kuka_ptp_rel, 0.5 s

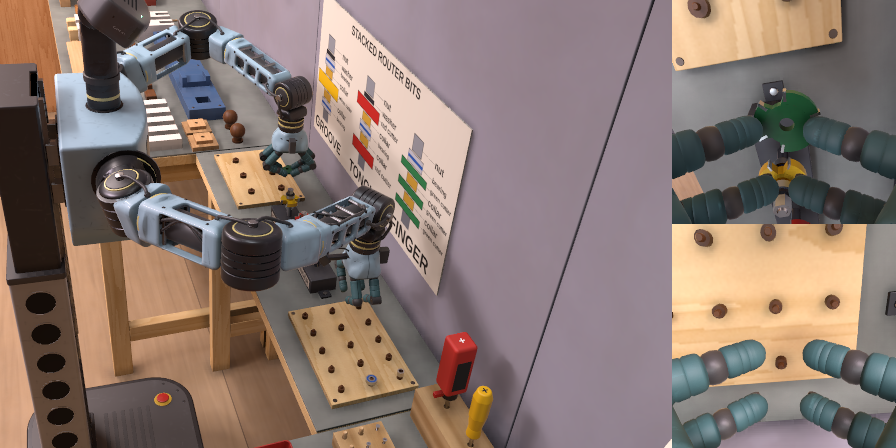R joints 105 60 -112 97 98 -81 -53, 483 -304 83, -4 2 -100, 3 100 2, 19, tips 19 -17 109, 19 18 109, -19 17 109, -19 -18 109. L joints 106 38 -107 103 -80 81 54, 466 134 109, 0 1 -100, 99 -14 0, 21, tips 19 18 109, 19 -19 109, -19 -11 104, -19 11 104. Torso joints 652. Base. Camera 6 -1347 1044, 31 76 -57, 94 -32 9

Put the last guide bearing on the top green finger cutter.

R: PTP_REL {A1 -4.18, A2 14.00, A3 1.72, A4 -4.16, A5 -4.50, A6 8.89, A7 -31.28}
R: GRIP(18.8)
L: PTP_REL {A1 -2.52, A2 -25.74, A3 3.81, A4 -19.00, A5 2.99, A6 1.18, A7 18.22}
L: GRIP(5.9)
